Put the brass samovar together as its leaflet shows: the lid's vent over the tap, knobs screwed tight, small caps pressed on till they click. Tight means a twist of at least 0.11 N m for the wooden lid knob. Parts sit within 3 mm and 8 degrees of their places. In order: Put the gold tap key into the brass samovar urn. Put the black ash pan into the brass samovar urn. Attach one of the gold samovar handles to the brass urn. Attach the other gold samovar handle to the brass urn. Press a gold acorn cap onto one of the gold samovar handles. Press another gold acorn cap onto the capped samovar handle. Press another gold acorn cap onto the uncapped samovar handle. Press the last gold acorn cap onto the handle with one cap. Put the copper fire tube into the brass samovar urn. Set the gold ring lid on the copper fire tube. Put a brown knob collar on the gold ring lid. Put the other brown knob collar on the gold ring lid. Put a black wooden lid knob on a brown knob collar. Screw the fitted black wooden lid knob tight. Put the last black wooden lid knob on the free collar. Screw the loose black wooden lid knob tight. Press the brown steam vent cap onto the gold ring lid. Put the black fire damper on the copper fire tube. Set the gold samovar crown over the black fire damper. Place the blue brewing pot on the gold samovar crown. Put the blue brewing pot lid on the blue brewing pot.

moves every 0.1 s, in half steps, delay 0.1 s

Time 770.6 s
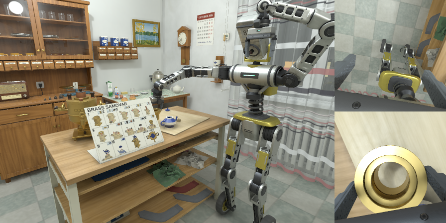C515 R473599627481596522576500565107e540527655 L609500501500600500438500578110e674468481

R486390513500492500500
R485390515502492501500
R483390514502492501500e500474496
R483390514500492500500e499472493
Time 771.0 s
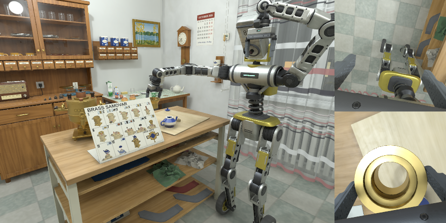C515 R469574630480596521572500569107e541522656 L609500501500600500438500578110e674468481

R483390514500492500500e497472488
R482392516500492500500e490470478
R483390514501492503500e491464476
R483392514501492503500
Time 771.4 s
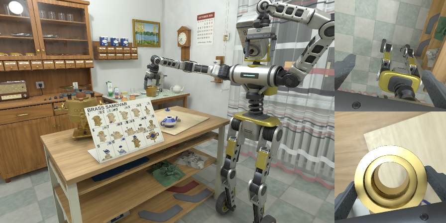C515 R466554633479596520569500573107e540517654 L610500501500600500438500578110e674468481

R486400513500492500500
R486414511500494500500
R491434507502496501500
R493454506
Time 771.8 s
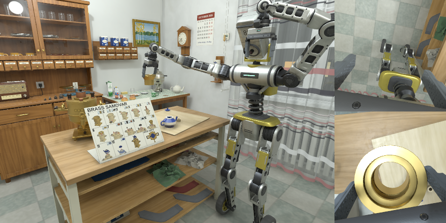C515 R463533636478596518564500576107e538509647 L610500501500600500438500578110e674468481

R497476503500498500500
hold
hold
hold
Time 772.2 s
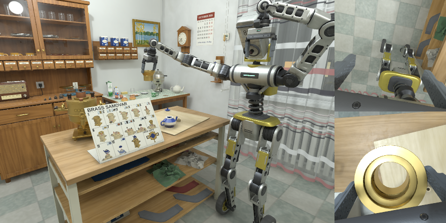C515 R462527636478596518563500577107e537505643 L609500501500600500438500578110e674468481

B501500500
B507500500
B518500499
B531500498
B543500497
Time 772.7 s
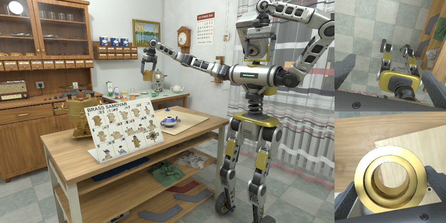C515 R460527635478596518563500577107e535505641 L608499500500600500438500578110e672468479

B553500497
B560500497
B563500497
B565500496
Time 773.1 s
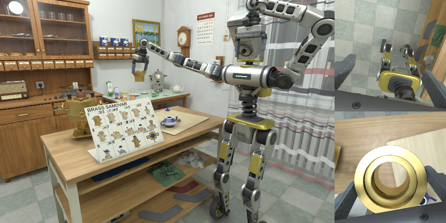C515 R444527623478596518564500577107e519505629 L590499487500600500439500579110e655468465

B564499496
B559499496
B552500497
B543500498
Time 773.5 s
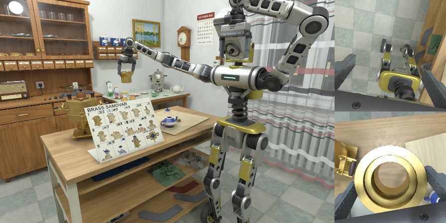C515 R420527607478596519565500576107e494505611 L565500469501600500440500580110e627468445

B533500498
R504496502 B520500499
B509500500
B508500500
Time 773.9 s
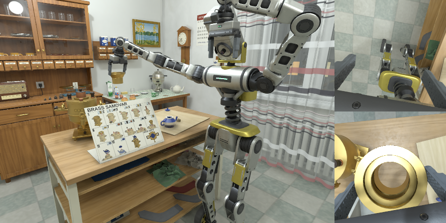C515 R410527600479596519565500576107e486505605 L554500461501600500440500580110e619468439

B518500500
B532500501
B544500502
B554500502
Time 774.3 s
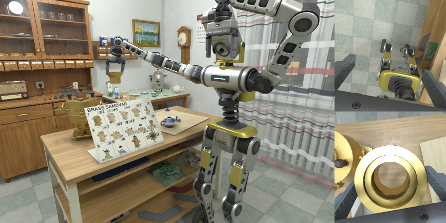C515 R406527597478596518565500576107e481506601 L550499458500600500440500580110e614468435

B561500502
B565500503
B566501503
B564501503
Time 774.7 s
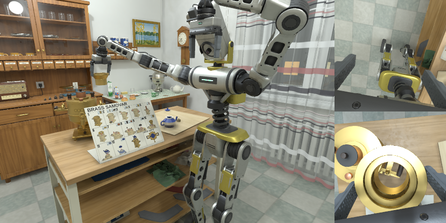C515 R382527578478596519565500576107e455505581 L528500440500600500439500579110e590468416

B559500502
B552500502
B543500501
B531500501
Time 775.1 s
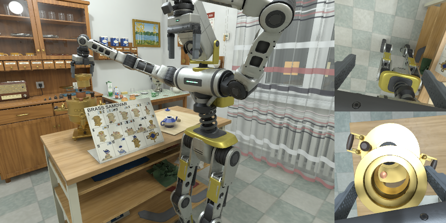C515 R364527563478596519564500577107e440505569 L510500426500600500439500579110e575468405

B519500501
hold
hold
hold
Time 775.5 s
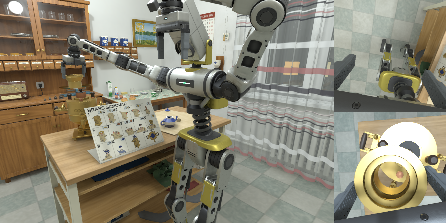C515 R357527556478596519564500577107e432505563 L503500420501600500439500579110e568468399

hold
hold
hold
hold
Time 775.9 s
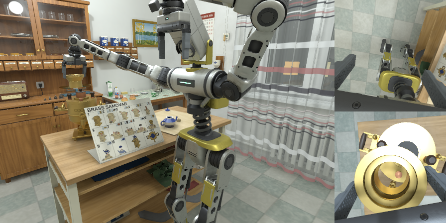C515 R357527557478596518564500577107e433505563 L504500421500600500439500579110e569468399

R502502512
R500508524
R500514539
R500516550
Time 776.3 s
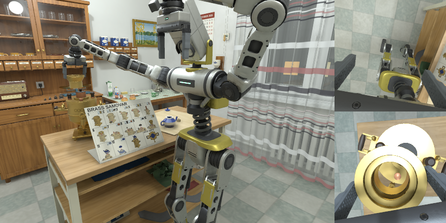C515 R357528559478596518564500577107e433506564 L504500420500600500439500579110e569468399

R500518555
R500520550
R499520532
R500518515
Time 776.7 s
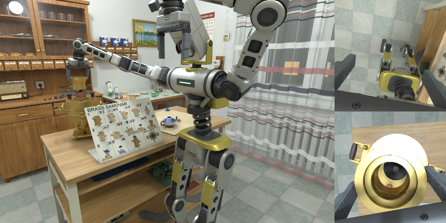C515 R357533570478596518564500577107e435509569 L504500421500600500439500579110e569468399

R501508503
hold
hold
hold
hold
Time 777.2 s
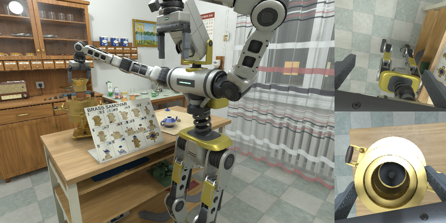C515 R357535572478596518564500577107e435511571 L504500420500600500439500579110e569468399

hold
R502496501
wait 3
R501500498
R501502498
R500504500
